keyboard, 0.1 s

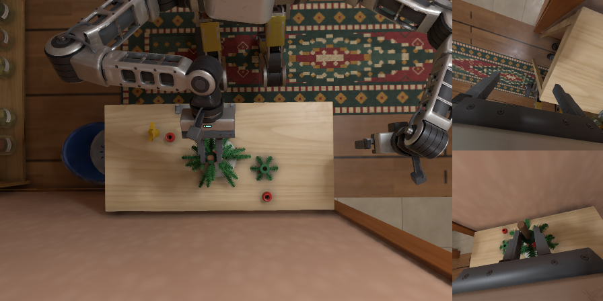R -55 800 -6, 1 67 -74, -100 0 -1, 26. L 379 914 29, 0 100 0, -100 0 -7, 110. Camera 1836, -3 100 1, 100 3 0

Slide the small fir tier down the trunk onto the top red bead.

R> a1 f8 w1 x25
